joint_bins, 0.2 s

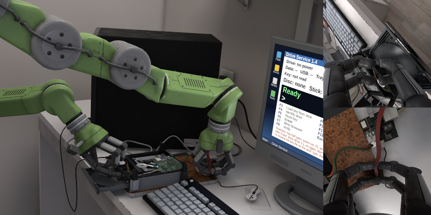R joints 1 57 3 19 36 -89 49, 698 -168 758, 8 17 -98, 90 -44 0, 5, tips 18 -11 131, 18 10 130, -18 11 131, -18 -13 131. L joints -44 -28 39 92 160 72 150, 417 -126 788, 48 -47 -74, -40 63 -66, 0, tips 0 0 147, 18 -11 108, -18 -11 108, -18 11 108. Torso joints 661. Camera -30 -1055 1304, 50 81 -30, 86 -50 7

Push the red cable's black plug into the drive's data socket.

128 128 128 128 128 128 128 0 128 129 126 128 125 126 128 123 126 128 130 126 128 128 128 128 128 128 128 0 128 128 128 128 128 128 128 128 128 128 128 128 128
